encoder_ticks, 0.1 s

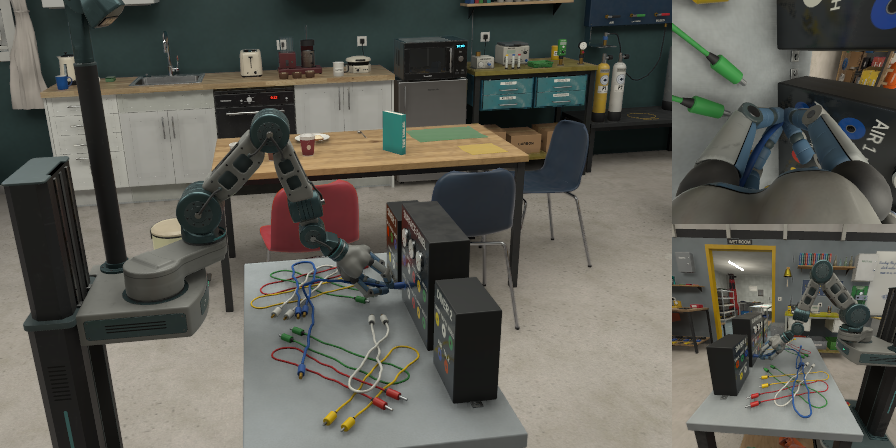R joints -45 47 37 132 -5 -37 39, 647 121 63, 75 3 -66, 49 -69 53, 0, tips 0 -10 157, 8 0 159, 0 9 157, -16 0 154. Torso joints 589. Base. Camera 346 -1525 862, 10 93 -35, 99 -11 -3
1536,2587,2471,3548,1996,1625,2497,0,0,-10,157,8,0,159,0,9,157,-16,0,154,589,0,0,2048

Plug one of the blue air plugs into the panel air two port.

1472,2601,2507,3469,2111,1652,2640,0,0,24,132,-39,0,114,0,-37,115,22,0,123,589,0,0,2048
